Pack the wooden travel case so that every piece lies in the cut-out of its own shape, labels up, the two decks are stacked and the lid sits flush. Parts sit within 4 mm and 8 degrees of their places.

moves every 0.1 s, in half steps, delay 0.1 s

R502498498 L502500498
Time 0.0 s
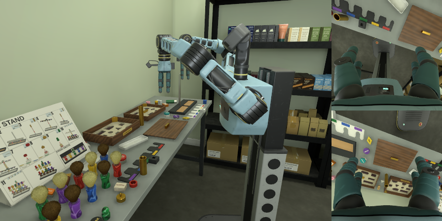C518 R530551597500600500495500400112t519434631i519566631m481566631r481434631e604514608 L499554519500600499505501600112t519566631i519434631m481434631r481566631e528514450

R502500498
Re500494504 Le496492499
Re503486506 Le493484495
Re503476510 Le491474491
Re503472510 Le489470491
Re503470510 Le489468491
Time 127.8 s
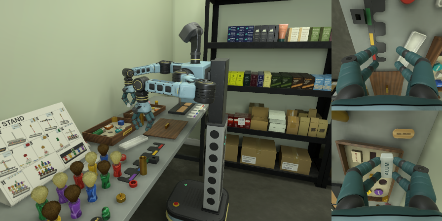C518 R432607636501600500403501524021t519482630i519519631m481518631r481481630e499546676 L471601507500600500408500539036t519526631i519474631m481474631r481526631e543551482

hold
hold
hold
hold
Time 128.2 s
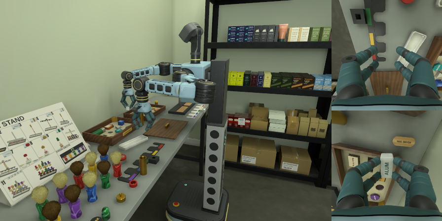C518 R431611634500600499402500520021t519482630i519519631m481518631r481481630e498549671 L471601507500600500408500538036t519526631i519474631m481474631r481526631e543551482

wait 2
R504498503
R505500505
L504498503
hold
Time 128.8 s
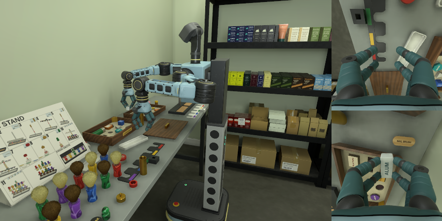C518 R431611634500600499402500520021t519482630i519519631m481518631r481481630e498549672 L471601507500600500408500539036t519526631i519474631m481474631r481526631e543551482

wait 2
L502498500
hold
B500502500
B499506499
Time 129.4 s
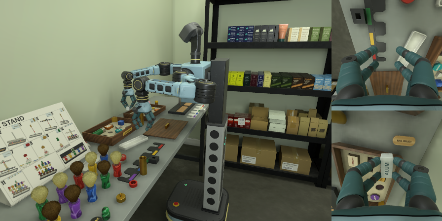C518 R431611634500600499402500520021t519482630i519519631m481518631r481481630e498549672 L471601507500600500408500538036t519526631i519474631m481474631r481526631e543551482

B498513497
Rt500509497r499515494 B496520495
B495528493
B494534491
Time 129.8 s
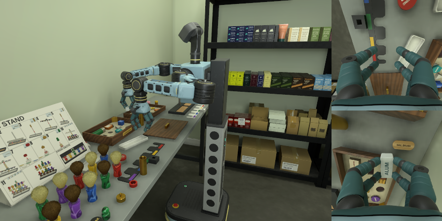C518 R430611629500600499402500521021t519482630i519519631m481518631r481481630e497549665 L468601501500600500408500540036t519526631i519474631m481474631r481526631e540551474

B493540490
B492546489
R502498500 B491551488
B491555487
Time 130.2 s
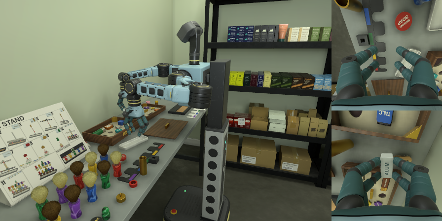C518 R428611616500600499403500524021t519482630i519519631m481518631r481481630e496549654 L463601488500600500409500542036t519526631i519474631m481474631r481526631e535551462

B490558486
B490561485
B490563485
B490565485
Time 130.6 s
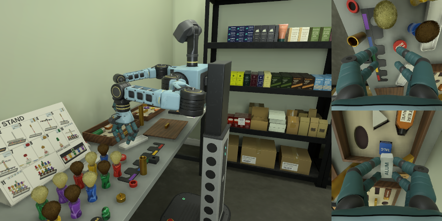C518 R422611595500600499404500528021t519482630i519519631m481518631r481481630e492549627 L451601465500600500411500546036t519526631i519474631m481474631r481526631e521551433

B489565484
B489564484
B489563485
B490561486
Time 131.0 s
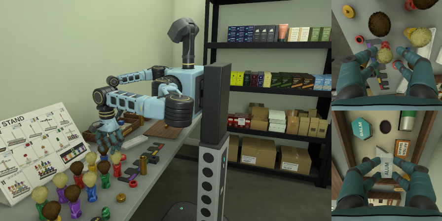C518 R417611577500600500405500532021t519482630i519519631m481518631r481481630e489549609 L441601446500600500413500550036t519526631i519474631m481474631r481526631e511551415

B490558486
B491554487
B492550488
B493545489
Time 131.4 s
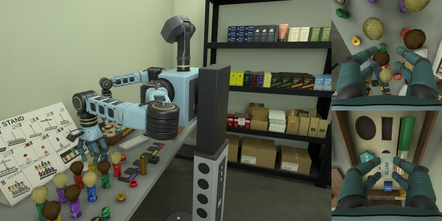C518 R411611559500600500407500536021t519482630i519519631m481518631r481481630e484549588 L430601427500600500415500553036t519526631i519474631m481474631r481526631e498551393

B493540490
B494534492
B495527493
B496520495
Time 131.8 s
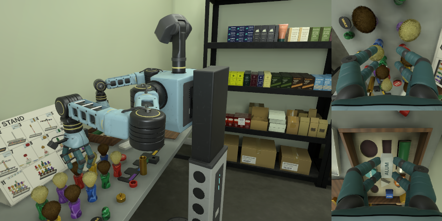C518 R407611547500600500408500538021t519482630i519519631m481518631r481481630e480549574 L422601415500600500417500555036t519526631i519474631m481474631r481526631e489551378

B498513497
hold
hold
hold
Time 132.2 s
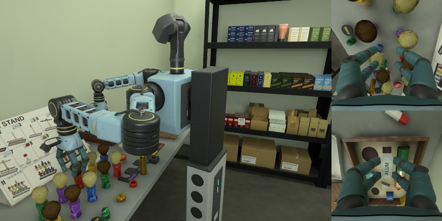C518 R406611544500600499408500539021t519482630i519519631m481518631r481481630e479549569 L420601412500600500417500556036t519526631i519474631m481474631r481526631e485551373

hold
hold
hold
hold
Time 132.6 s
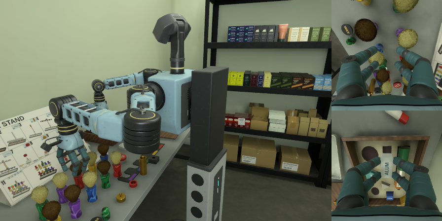C518 R406611544500600499408500539021t519482630i519519631m481518631r481481630e479549568 L420601412500600500417500556036t519526631i519474631m481474631r481526631e486551373

hold
hold
R511498493500506500500
R518496482500514500500
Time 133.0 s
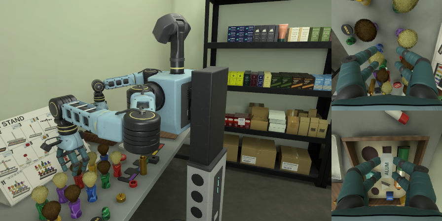C518 R406611544500600499408500540021t519482630i519519631m481518631r481481630e479549569 L420601412500600500417500556036t519526631i519474631m481474631r481526631e486551373

R528496468500522500500
R533498460500528500500
R534500462500528500500
R528502468500524500500
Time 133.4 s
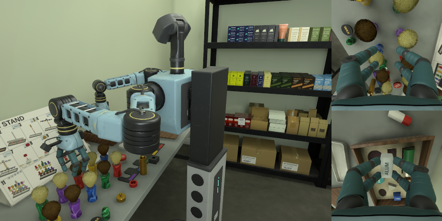C518 R410611539500600500414500551021t519482630i519519631m481518631r481481630e480548571 L420601412500600500417500556036t519526631i519474631m481474631r481526631e486551373

R520502479
hold
hold
R504498500
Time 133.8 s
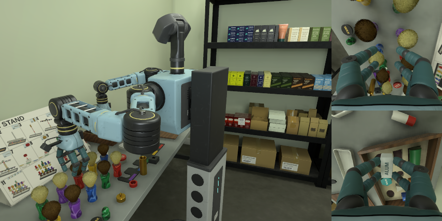C518 R412611536500600500417500556021t519482630i519519631m481518631r481481630e480547571 L420601412500600500417500556036t519526631i519474631m481474631r481526631e486551373

hold
hold
B502496504
B506485515
B513471530
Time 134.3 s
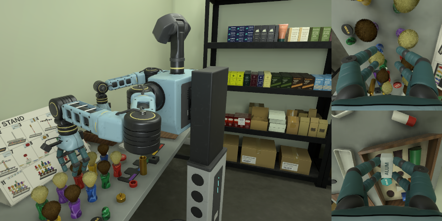C518 R412611536500600500417500555021t519482630i519519631m481518631r481481630e479547573 L421602412500600500416500555036t519526631i519474631m481474631r481526631e488551375

B520459543
B524452549
B523452549
B519458543
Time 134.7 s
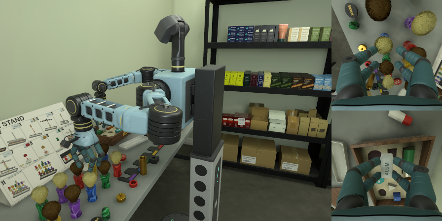C518 R408611542500600499411500545021t519482630i519519631m481518631r481481630e473547584 L432601420500600500411500545036t519526631i519474631m481474631r481526631e500551386

Rt500509498i499484494m499485494r499516494 B513471531
B507486515
hold
hold
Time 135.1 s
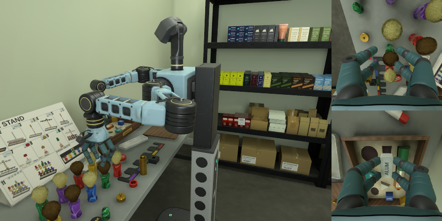C518 R406611545500600499408500538021t519482631i519519631m481518630r481481630e465547592 L438601424500600500407500538036t519526631i519474631m481474631r481526631e511551399

hold
hold
hold
hold
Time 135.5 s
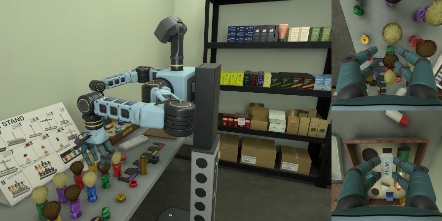C518 R405611544500600500408500539021t519482631i519519631m481518630r481481630e465547592 L438601423500600500408500538036t519526631i519474631m481474631r481526631e510551398

Ri499484494m499485494r499516494
Ri499484494m499485494r499516494
Ri499484494m499485494r499516494
Ri499484494m499485494r499516494
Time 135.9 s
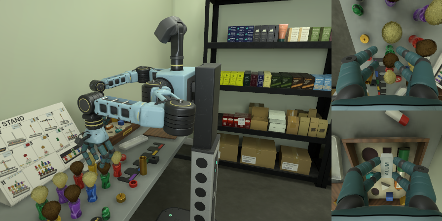C518 R405611544500600500408500539021t519482631i519519631m481518630r481481630e465547592 L438601423500600500408500538036t519526631i519474631m481474631r481526631e510551398

Ri499484494m499485494r499516494
Ri499484494m499485494r499516494
Ri499484494m499485494r499516494
R502504502i499484494m499485494r499516494 L503500492500502500500
R502520502i499484494m499485494r499516494 L507500473500504500500
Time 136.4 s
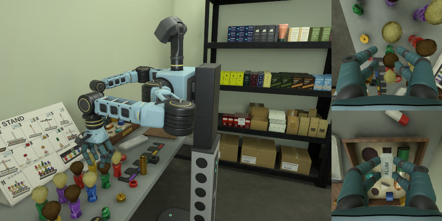C518 R405611544500600500408500539021t519482631i519519631m481518630r481481630e465547592 L438601423500600500408500538036t519526631i519474631m481474631r481526631e510551398

R502534504500498500500i499484494m499485494r499516494 L509502444500508500500
R502546504i499484494m499485494r499516494 L513502412500512500500e536500512
R504552503500496500500i499484494m499485494r499516494e501522496 L518504383500518502500e538504515
R502556504i499484494m499485494r499516494e499528494 L520508365498520502500e534502516
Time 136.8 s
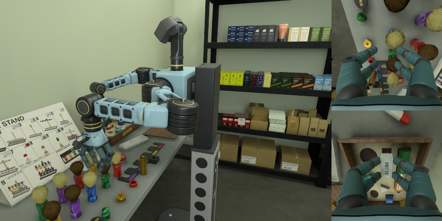C518 R405616544500600500407500538021t519482631i519519631m481518630r481481630e465551591 L439602414500600500409500542036t519526631i519474631m481474631r481526631e515551400

R502550504i499484494m499485494r499516494 L521520358498522502500e522506511
R502542502i499484494m499485494r499516494 L520544365498520500500e515506506
R502532502i499484494m499485494r499516494 L518570383498518500500e502512502
R502522502i499484494m499485494r499516494 L515594409498514500500e496514499
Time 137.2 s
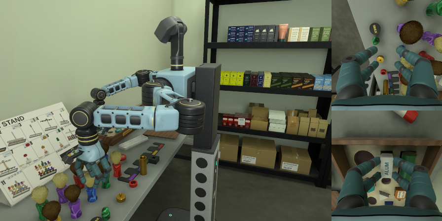C518 R405623544500600500407500537021t519482631i519519631m481518630r481481630e465553591 L441604396500600501414499551036t519526631i519474631m481474631r481526631e518552401

R502516502t500505498i499491497m499491497r499509497 L511598438e492518497
R502510502t500501500i500499500m500499500r500501500 L508588465e492516497
R502506502t500498500i500502500m500502500r500498500 L506566485e496512499
Rt500496500i500504500m500504500r500496500 Le496506499
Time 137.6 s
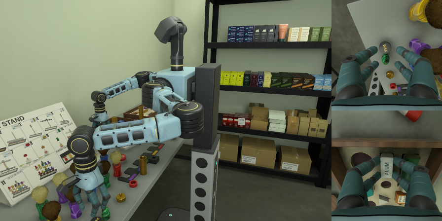C518 R405627544500600500407500537022t519481631i519519631m481518631r481480631e465555590 L443619384500600501417500556036t519526631i519474631m481474631r481526631e517554401

R504502501
hold
R504492501t500498500r500501500
R502478502t500499500m500501500r500501500
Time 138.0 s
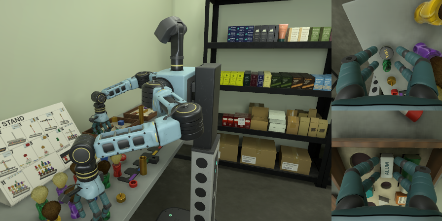C518 R405627544500600500407500537029t519478631i519523631m481522631r481477631e465556590 L443624383500600501417500556036t519526631i519474631m481474631r481526631e517555401

R502458502r500500501
R502436502
R505428507r500499500
R510436517m500501500
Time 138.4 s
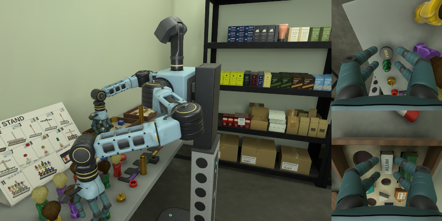C518 R405622544500600500407500537030t519477631i519523631m481522631r481477631e465553591 L443624383500600500417500556036t519526631i519474631m481474631r481526631e517555401

R516456532
R522484552
R525504559
R525516555
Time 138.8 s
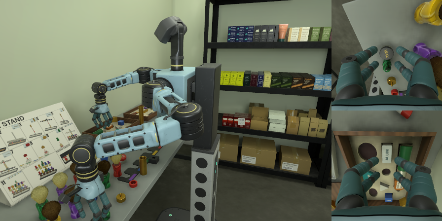C518 R407615549500600500407500537030t519477631i519523631m481523631r481477631e467549599 L443624383500600500417500556036t519526631i519474631m481474631r481526631e517555401

R519518542
L502500500
hold
hold
